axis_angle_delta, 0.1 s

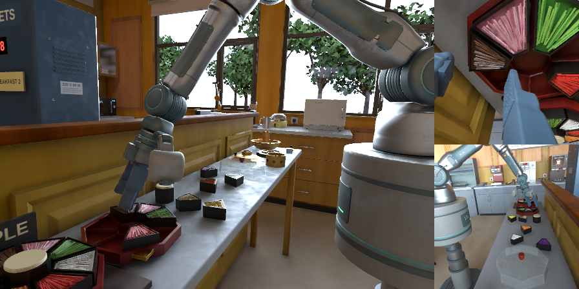R 652 253 73, 27 27 -93, -73 68 -1, 68. Base. Camera 264 743 309, 32 -93 -15, -94 -33 3

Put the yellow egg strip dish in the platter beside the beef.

position: -0.3 -0.4 1.0; rotation: 0.22 -0.10 -0.97 6.0
base: 0.0 0.0 0.0
